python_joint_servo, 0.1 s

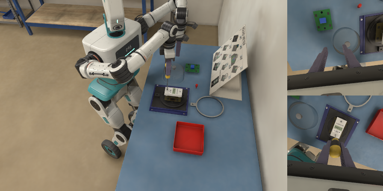R joints 114 7 -81 84 -67 103 -137, 393 26 234, 0 0 -100, 63 -78 0, 29. L joints 127 67 -99 127 -64 101 -94, 320 271 178, 0 0 -100, 41 -91 0, 50. Torso joints 324. Base. Camera 852 -764 1057, -42 52 -75, 81 59 -5
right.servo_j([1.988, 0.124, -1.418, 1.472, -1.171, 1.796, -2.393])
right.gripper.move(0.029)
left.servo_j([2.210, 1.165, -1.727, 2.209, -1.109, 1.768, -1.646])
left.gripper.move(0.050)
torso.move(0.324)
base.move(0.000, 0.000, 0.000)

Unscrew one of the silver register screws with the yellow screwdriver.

right.servo_j([2.062, 0.126, -1.493, 1.458, -1.098, 1.747, -2.171])
right.gripper.move(0.000)
left.servo_j([2.213, 1.164, -1.725, 2.207, -1.105, 1.771, -1.646])
torso.move(0.323)
